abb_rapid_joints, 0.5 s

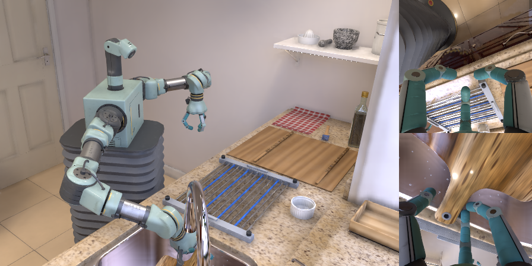R joints 59 87 -81 92 -72 60 2, 421 -464 217, 30 50 -81, -86 51 0, 43, tips 0 -68 147, 9 5 147, -9 5 147. L joints 89 40 -70 134 -125 129 113, 353 154 380, 3 -3 -100, 43 90 -2, 34, tips 0 25 133, 22 -13 133, -21 -12 132. Torso joints 370. Base. Camera 533 -1488 1128, -9 90 -42, 99 11 2
T_ROB_R: MoveAbsJ [59.5,86.6,-80.8,92.4,-72.5,60.4,1.8], vmax, fine, tool0;
T_ROB_R: g_MoveTo 42.6;
T_ROB_R: Set_thumb [0.0,-67.5,146.8];
T_ROB_R: Set_index [9.0,4.9,146.7];
T_ROB_R: Set_middle [-9.0,4.9,146.7];
T_ROB_L: MoveAbsJ [89.1,40.5,-69.6,133.9,-125.0,129.1,112.9], vmax, fine, tool0;
T_ROB_L: g_MoveTo 33.9;
T_ROB_L: Set_thumb [0.0,24.9,132.8];
T_ROB_L: Set_index [22.2,-12.6,132.7];
T_ROB_L: Set_middle [-21.1,-12.2,132.4];
Set_torso [370.3];
Set_base [0.0,0.0,0.0];

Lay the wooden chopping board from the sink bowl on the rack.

T_ROB_R: MoveAbsJ [59.4,86.5,-80.8,92.4,-72.4,60.3,1.9], vmax, fine, tool0;
T_ROB_R: g_MoveTo 25.5;
T_ROB_R: Set_thumb [0.0,-34.0,148.2];
T_ROB_R: Set_index [-11.1,-6.4,131.6];
T_ROB_R: Set_middle [11.1,-6.4,131.6];
T_ROB_L: g_MoveTo 34.0;
T_ROB_L: Set_index [22.1,-12.5,132.8];
T_ROB_L: Set_middle [-21.5,-12.7,132.1];
